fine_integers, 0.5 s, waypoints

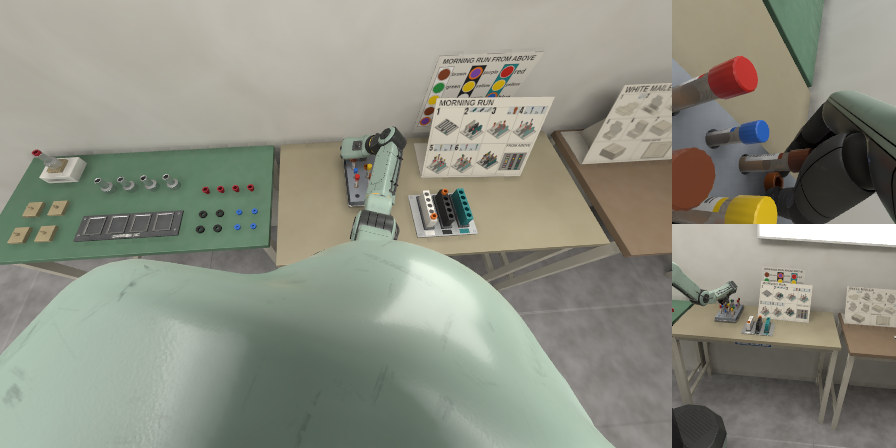R 733 263 60, 48 16 -87, -31 95 0, 5, tips 19 38 149, 21 72 151, 8 52 80, -13 49 72. Base. Camera 85 27 853, 39 19 -90, 44 -90 0
73262,26340,5972,-4033,25898,1142,498,1905,3800,14851,2111,7197,15058,841,5220,8039,-1348,4941,7156,0,0,0

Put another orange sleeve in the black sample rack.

73302,25976,12262,-4045,25925,1091,0,2040,4156,14769,2220,6671,14956,846,5321,7991,-1351,5027,7091,0,-1,0
